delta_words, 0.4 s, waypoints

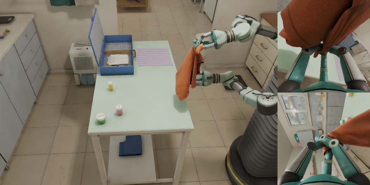R 285 565 1004, -97 26 -4, 25 84 -49, 21, tips 0 11 140, 1 -19 140, 25 7 133. L 291 834 1067, -99 10 10, -8 -97 21, 2, tips 0 10 148, 9 -5 149, -7 -4 149. Base. Camera 1855, 0 66 75, 100 1 0

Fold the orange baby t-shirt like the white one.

R right 0 open 1t500504497i480508491m493483499 L right 0 open 1t500485492i479512487m520511487 B500500500
